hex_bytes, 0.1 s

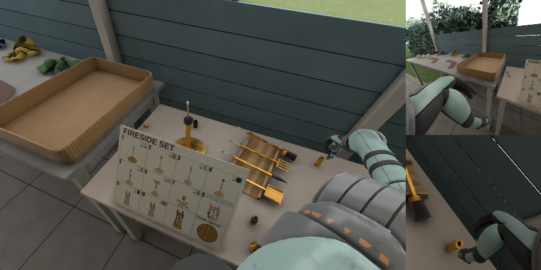R 547 606 492, 0 100 0, 23 0 97, 42, tips 12 12 104, 17 66 105, 4 67 105. L -548 380 26, 57 76 31, 48 0 -87, 46, tips 13 -10 105, 18 -68 105, 3 -69 105. Base. Head -39 44. Camera 702, 4 73 68, 100 -5 0

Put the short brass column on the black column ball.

80180183B8008008009037FF8288008007DF8008007E08008008008008008008006B5800800800800800800800800800800800800800800
